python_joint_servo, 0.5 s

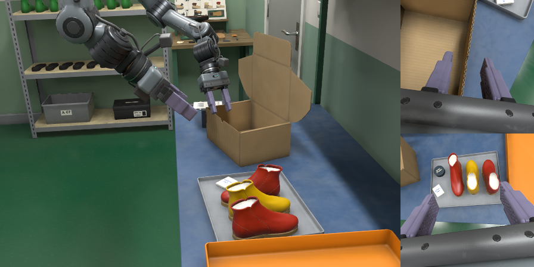R joints 23 119 -118 125 47 5 -106, 167 -546 327, 72 1 -70, 2 -100 0, 94. L joints 37 14 -78 86 -41 -31 -136, 365 -138 155, 10 -56 -82, -99 -16 0, 44. Torso joints 644. Base. Camera 0 -1460 653, 20 90 -39, 97 -23 -4
right.servo_j([0.394, 2.084, -2.062, 2.183, 0.813, 0.082, -1.851])
right.gripper.move(0.094)
left.servo_j([0.643, 0.245, -1.359, 1.505, -0.707, -0.540, -2.366])
left.gripper.move(0.044)
torso.move(0.644)
base.move(0.000, 0.000, 0.000)

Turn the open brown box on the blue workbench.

left.servo_j([0.619, 0.224, -1.402, 1.405, -0.617, -0.485, -2.442])
